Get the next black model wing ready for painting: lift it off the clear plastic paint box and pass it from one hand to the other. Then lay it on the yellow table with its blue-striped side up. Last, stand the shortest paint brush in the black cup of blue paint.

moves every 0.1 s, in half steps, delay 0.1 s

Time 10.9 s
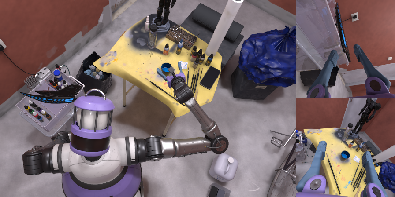C564 R542766427475538589595489531100e603795336 L401899430424500565500400500045e397851349

R500500500
hold
hold
hold
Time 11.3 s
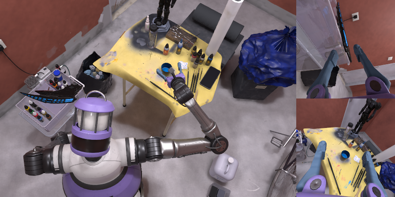C564 R542767427475538589595489531100e603795336 L401900430424500565500400500045e396853349

L497500505
L491500509
L482500517
L475500522500500498497
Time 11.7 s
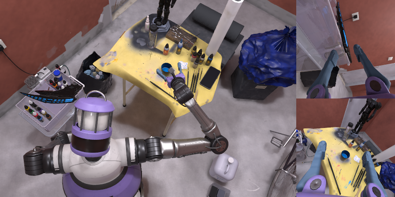C564 R542767427475538589595489531100e603796336 L399900432424500565500400500045e396852349

L473500524
L473500522500502500497
L476500519
L480500517500500500500
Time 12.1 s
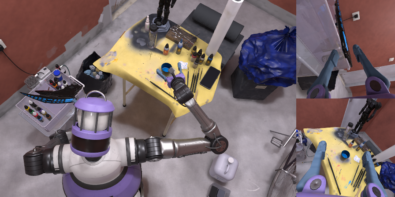C564 R542767427475538589595489531100e603796336 L393900437425500566500400500041e394851351

L487500512
L493500507
L496502503
hold
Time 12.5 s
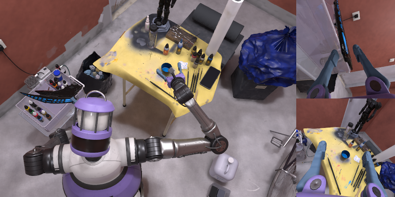C564 R542767427475538589595489531100e603796336 L391899439424500565500400500041e394850353

L500500500
L500500500500500500460
hold
hold
hold
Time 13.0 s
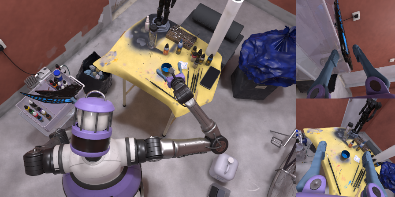C564 R542767427475538589595489531100e603796336 L391900439424500565500400500033e394850353

hold
hold
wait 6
R500496500 L500496500e500494500
R500488500e500488500 L500486500e500484500
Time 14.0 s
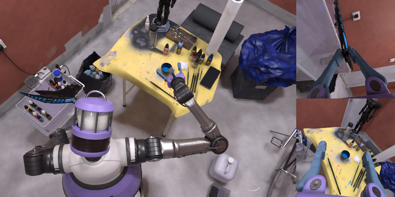C564 R542767427475538589595489531100e603796336 L391900439424500565500400500013e394850353

R500474500e500474500 L500472500e500472500
R500460500e500462500 L500458500e498464500
R500450500e502450500 L500448500e490460499
R500452498e502450500 L500448500e492460499
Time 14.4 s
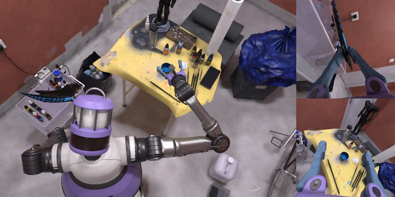C564 R542760427475538589594489531100e603790337 L391893439424501566499400500013e393845353

R500458498e500458500 L500454500e500460500
R502460500e500462500 L500460500e504458501
R502460500e500462500 L500460500e504460501
R500462500e500462500 L500458500503500504500e502460500
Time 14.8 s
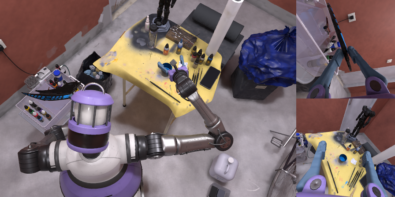C564 R542750427475538589594489531100e603780337 L391883439424501566499400501013e392836352

R500462500e500462500 L500460498e500462500
R500462500e500464500 L500460500e500462500
R500464500e500466500 L500462500e504462499
R500464500e500464500 L500462500e504462499
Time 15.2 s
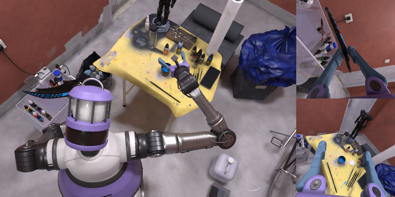C564 R542742427475538589594489531100e603771337 L391874439425500566499400500014e392828353

R502464500e500466498 L500462500e502462500
R502468500e500470498 L500466500e506462499
R500480500e498480498 L500478498e518464500
Le516478500
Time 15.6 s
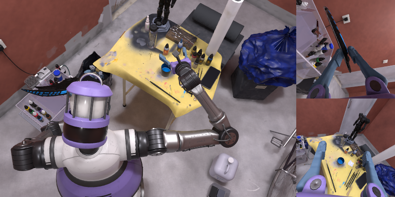C564 R542734427475538589595489531100e603764337 L391867439424500566499400500014e392820353

hold
hold
hold
hold
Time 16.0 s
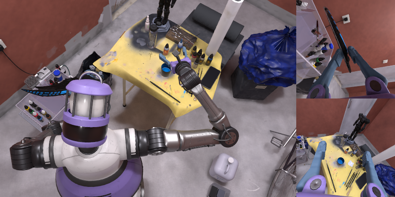C564 R542734427475538589595489531100e603763336 L391867439424501566499400500014e394817353

L500488502503504504500
R500500500500500500490 L501480504505508505500
R496504501501498504500 L503468504505514507500
R490510501499496508466 L506458503507520509500
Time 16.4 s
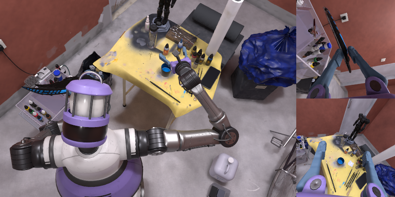C564 R542734427475538589594489531095e603763336 L391864439427498569501400498014e391818352

R480520505498492514500 L506448503512526511500
R471530510497488521476 L509442505512528511500
R463538511494484527500 L509438505512530511500
R461540511494482529500 L510438503511532509500
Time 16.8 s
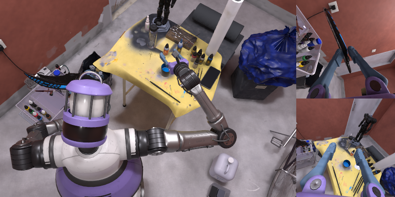C564 R537740429464535586593502538051e602767336 L393853440443490582505400492014e376817350

R459540510492482529500 L510440501509532507500
R459542510490482530500 L510442501509532505500
R457542510490482528500 L512444500509532505500
R455540508487480526500 L512446498507532505500
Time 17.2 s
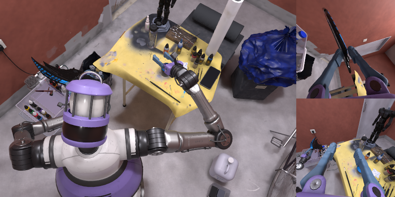C564 R528749431445531578583525549051e600775336 L395841440466484593505401485014e359812348

R454540506485480526500 L514450496506532503500e443460498
R454540506483480526500 L514450496506532501500
R454540506483482525500 L515452494506532501500
R452538505483482525500 L515454492506532501500
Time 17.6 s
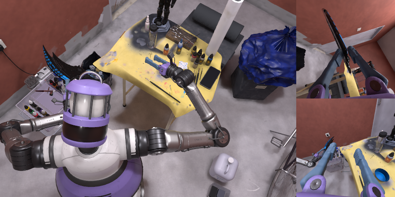C564 R517758433429526565568547556051e599778338 L399830439490482598502402482014e347803347

R452538503481480523500 L515456492506532501500
R452540505481480521500 L515458490506532501500
R452538503478480519500 L515460490506532501500
R450538501478480519500 L516460488506532499500
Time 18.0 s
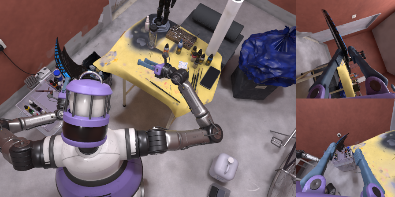C564 R506767434416521550551565557051e594786344 L402821437515479597497402479014e337795345

R450538501478480517500 L518462485504532499500
R448538501476478517500 L518464483504532499500e475462497
R447538499474478516500 L518464483506534499500e478460501
R447538499474480514500 L518466483506534499500
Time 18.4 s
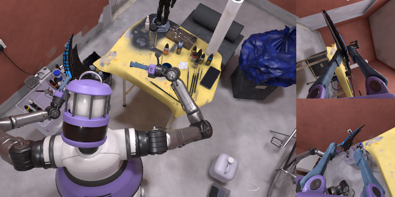C564 R495775434407516532532580550051e585795352 L406813434539478590491403480014e330786343

R447538499475480511500 L518468481506532499500
R447536499475478509500 L519470479506532497500
R447536497475478509500 L519472479504532497500
R447536497473480508500 L519474479504532497500
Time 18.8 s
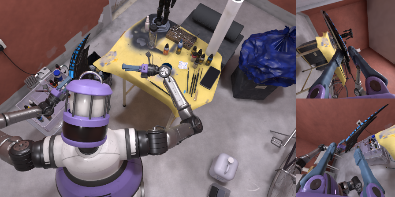C564 R483783434402512513517591538051e575802359 L410807429560476576485403481015e326778343

R447536497473480506500 L519476477506532497500
R445536497473480506500 L519476477505532495500
R443536496473478506500 L519478477503532495500
R445534495474478504500 L519478475504532497500
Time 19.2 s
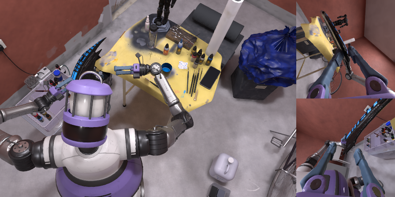C564 R471791434400508495507598519051e564805367 L414802424577473559479404484015e325772345

R449530497476480501500 L517482475502530498500
R455526496480484501500 L515484478501524496500
R469520496486488500500 L512488484503516495500
R482512498490492499500 L507492491504510497500
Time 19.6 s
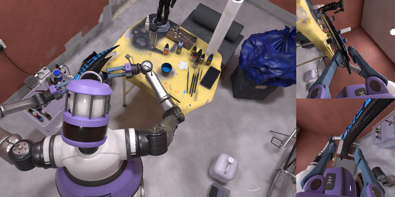C564 R460798433402504480503600503051e553807374 L418799419587473541475404489015e325767348

R492506499 L503496495502506498500
L502498500501502496500
R500500500 L500498500
hold
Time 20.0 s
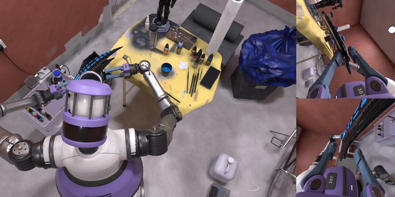C564 R459799433403503477503600500051e550807375 L418798419588472538474404489015e326767350

L500496500501500496500
hold
R498500498 L500498500
R491502495498502502500
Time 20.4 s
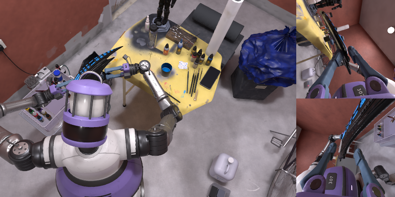C564 R459799433403503477503600500051e550806375 L418798419588471538473404489015e326767350

R483506490497502505500
R472508484495504505500
R463510481493504505495
R459508481495502505500
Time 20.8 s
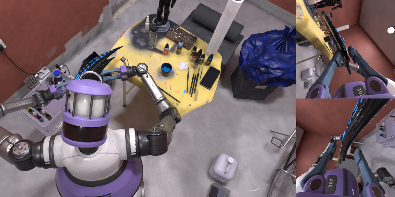C564 R454800430402500480500600497051e549809373 L418798419588471538473404489015e326767350

R462506485497502505491
R466502490
R475500493
R483498496
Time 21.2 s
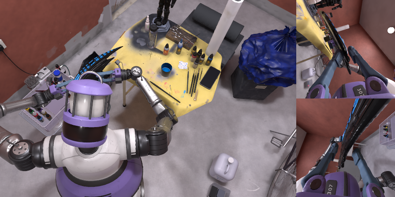C564 R446801428402497481498600495042e545812372 L418798419588471538473404489015e326767350

R492498499
hold
R500500500
R500500500500500500460
R500500500500500500460
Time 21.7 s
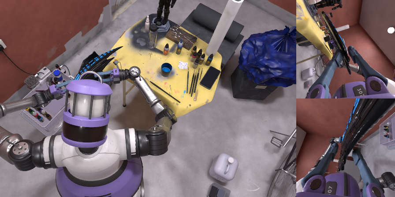C564 R444801427402497481498600495042e544812372 L418798419588471538473404489015e326767350

R500500500500500500460
R500498498500500500461
hold
hold
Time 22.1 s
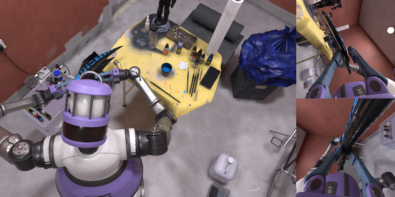C564 R444801427402497481498600495013e544812372 L418798418588470538472404489015e326767350

R500500500
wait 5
L500500500500498500530
hold
L500500500502500500500
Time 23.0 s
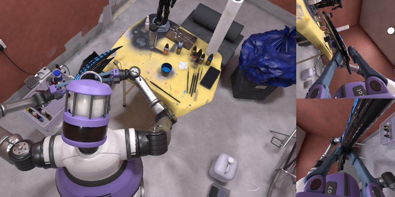C564 R444801427402497481498600495013e544812372 L418798419588471538473404490015e326767350

hold
hold
hold
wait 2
L496500499
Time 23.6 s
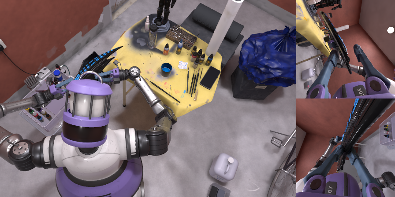C564 R444801427402497481498600494013e544812372 L418798419588470538472405489045e326767350

L489500495
L478500489
L465498483
R502498502500502500500 L455498478501498504500
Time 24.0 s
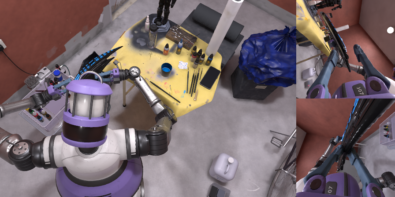C564 R444801427402497481498600494013e544812372 L415798417588470538473404489045e325767348

R505498505500506500500 L448498475499494508500
R510500513502510500500e502508488 L446498471498492514500
R515502522502516500500e508508485 L447498467499488520500
R520502530502522500500 L451496466497484525500
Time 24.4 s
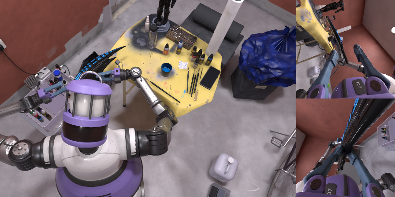C564 R446801429401498486498600495013e544812371 L403798411588478543481402488045e319762338

R527502537502526500500 L451496466498484529500
R529502538502528500500 L453498466498484529500
R531502538502528500500 L455500468498482529500
R532502540502528498500 L459502467496484531500
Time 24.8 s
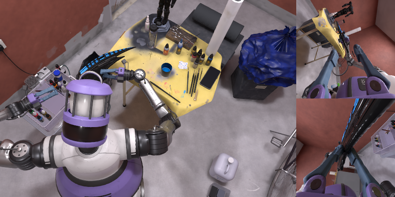C564 R452802437400498507498600496013e549813367 L393798404584497555504401489045e313755319

R532504540502528498500 L465506466496486531500
R527502535502524498500 L474506471497488525500
R519502522502516500500 L484504484498492516500
R512500513502510500500 L491504491497496510500
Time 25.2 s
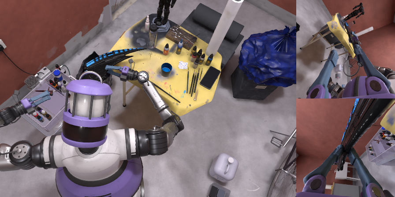C564 R458803445403500526499600496013e553814364 L386798397576515563525403493045e312752301

R508500511502508500500 L495504493499498508500
R508500511502508500500 L493502491499496508500
R510500511500508500500e500502498 L493502491499496506500e502490486
R509500509500506500500e500502498 L491502491499496506500e501482492
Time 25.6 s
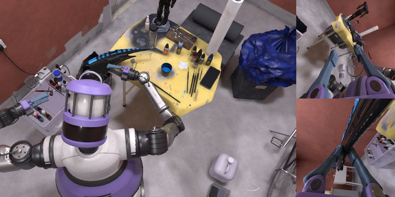C564 R460803448405500532499600497013e554814363 L384799396573520565531405495045e312751296

R510502511502508500500e500502498 L493504491497496510500e501476494
R519502524502516498500 L490504485498494516500e504472483
R531504536502524498500 L485506480499492520500e507468479
R536504542502528498500 L485504482498494518500
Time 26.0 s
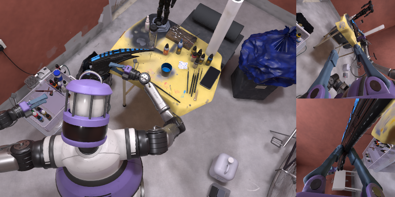C564 R464804452409501541500600497013e555814362 L382800393568528568540409497045e312747294

R536504542502530498500 L490504487497496510500
R538504541500528498500 L495502495499496504500
R540506543500528498500
R540506545501528496500 L500500498
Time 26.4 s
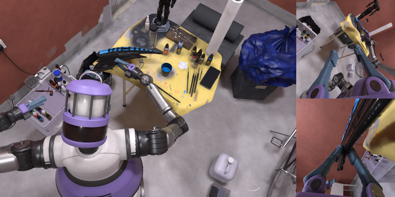C564 R472806461420503560501600497013e559813361 L380801391564534569547412500045e313743290

R540506543501528496500e520480511
R540504541502528498500
R538504539500526498500
R535506536500524498500
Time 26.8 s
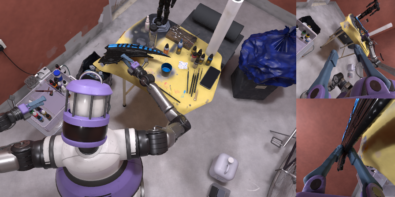C564 R481807471434504575503600497013e562810362 L380801391564534569547412500045e313742290

R533508532500520498500
R523506521500514498500 L500500500
R514502512500510498500
R507500505e490506497
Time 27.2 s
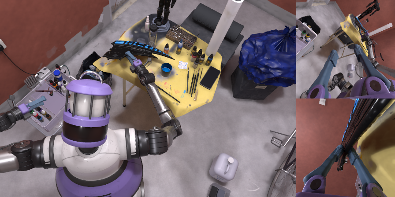C564 R487808477445506583504600495013e552817359 L380801391564534569547412500045e313742290

R502498502502502500500e502498500
hold
hold
hold
hold
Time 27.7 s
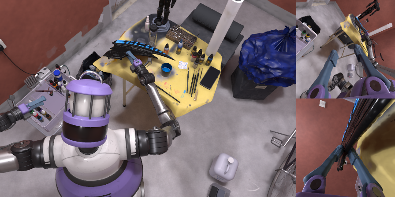C564 R487809477446506584504600496013e550818359 L380801391564534569547412500045e313742290

hold
R500496500
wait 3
R500506500496500501500
R498514502492502501500
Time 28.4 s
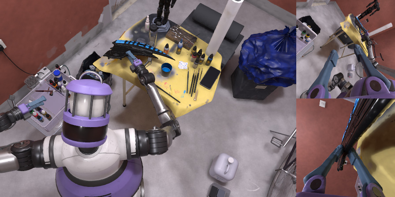C564 R487808477446506584504600496013e550818359 L380801391564534569547412500045e313742290

R499526504486502500500
R501534504482502498500
R501538504478502499500
R501536504477502497500
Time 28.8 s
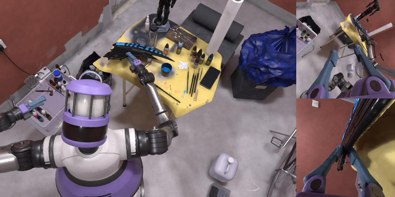C564 R487814478447514584503599485013e546819359 L380801391564534569547412500045e313742290

R501530504479502495500
R500526502481502493500
R498520502485500490500
R498516502486500488500
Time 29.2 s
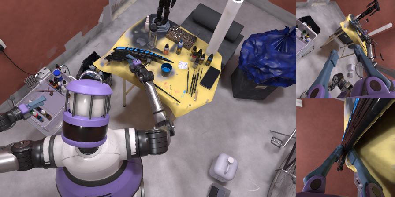C564 R487821479449530581506595468013e542820360 L380801391564534569547412500045e313742290

R500516500488500489500
R500510500491500493500
R500504500493500493500
R498500502493500493510
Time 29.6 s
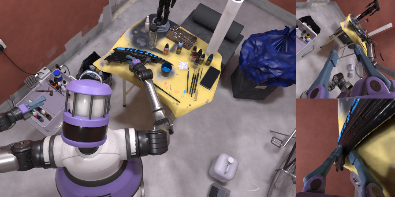C564 R487824479451539578511592461013e541819362 L380801391564534569547412500045e313742290

R499498504488500489500
R497496505484498488511
R497492505482498486500
R499494504482500486507
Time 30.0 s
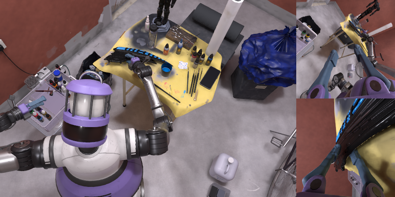C564 R487824480453548574517587454026e540817366 L380801391564534569547412500045e313742290

R498496502482498484500
R500498500482498484506
R502498498482498484500
R503500492484496486500
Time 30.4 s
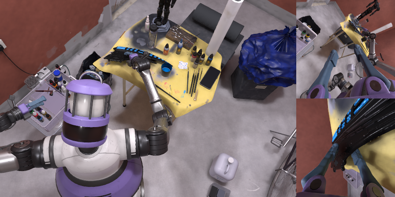C564 R487823480459563566527578443039e539812373 L380801391564534569547412500045e313742290

R508500485488496487500
R513500478493496491500
R516498472495496493500
R516500470497496494500
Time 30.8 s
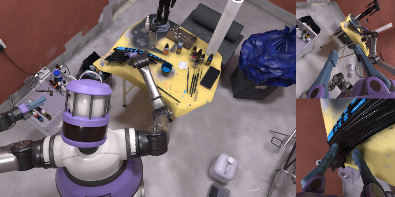C564 R488823477463572559536569437039e540810376 L380801391564534569547412500045e313742290

R511500478499496496500
R508500487
R505500493
hold
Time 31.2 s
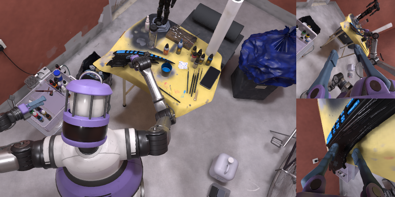C564 R491823472464574557539567437039e543811373 L380801391564534569547412500045e313742290

R500500500
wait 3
R500502500
hold
R500502500
